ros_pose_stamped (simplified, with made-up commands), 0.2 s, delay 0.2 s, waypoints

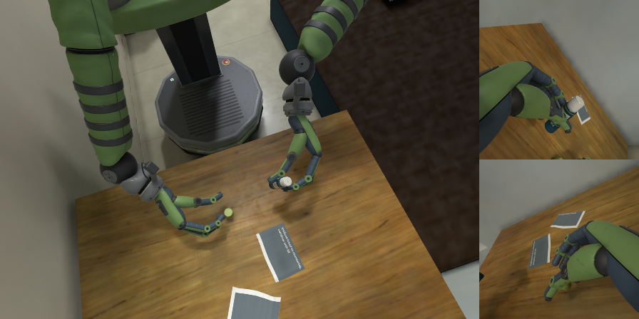R 777 -49 82, 8 83 -55, 97 -20 -15, 40, tips 15 13 147, 23 68 144, 6 68 144. L 785 111 163, 52 -79 -34, -71 -62 33, 20, tips 15 -26 147, 24 -61 144, 6 -61 144. Camera 934 26 720, -38 2 -93, 30 95 -10
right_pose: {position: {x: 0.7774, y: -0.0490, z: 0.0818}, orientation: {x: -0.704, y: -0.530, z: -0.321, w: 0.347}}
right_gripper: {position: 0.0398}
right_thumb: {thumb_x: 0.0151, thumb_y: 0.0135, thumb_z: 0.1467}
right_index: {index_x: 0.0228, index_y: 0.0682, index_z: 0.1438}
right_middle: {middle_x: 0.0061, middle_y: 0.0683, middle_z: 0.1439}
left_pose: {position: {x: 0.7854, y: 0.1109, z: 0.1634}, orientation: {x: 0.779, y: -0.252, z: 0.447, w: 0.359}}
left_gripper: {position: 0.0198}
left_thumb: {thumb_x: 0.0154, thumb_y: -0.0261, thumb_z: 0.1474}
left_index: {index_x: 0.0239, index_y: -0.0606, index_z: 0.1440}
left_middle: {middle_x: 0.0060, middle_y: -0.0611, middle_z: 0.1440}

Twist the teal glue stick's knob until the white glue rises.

right_pose: {position: {x: 0.7663, y: -0.0366, z: 0.1091}, orientation: {x: -0.755, y: -0.384, z: -0.321, w: 0.423}}
right_gripper: {position: 0.0404}
right_thumb: {thumb_x: 0.0153, thumb_y: 0.0133, thumb_z: 0.1467}
right_index: {index_x: 0.0228, index_y: 0.0683, index_z: 0.1438}
right_middle: {middle_x: 0.0061, middle_y: 0.0691, middle_z: 0.1439}
left_pose: {position: {x: 0.7816, y: 0.1035, z: 0.1805}, orientation: {x: 0.793, y: -0.154, z: 0.358, w: 0.467}}
left_gripper: {position: 0.0050}
left_thumb: {thumb_x: 0.0179, thumb_y: -0.0571, thumb_z: 0.1437}
left_index: {index_x: 0.0196, index_y: -0.0396, index_z: 0.1355}
left_middle: {middle_x: 0.0061, middle_y: -0.0494, middle_z: 0.1395}
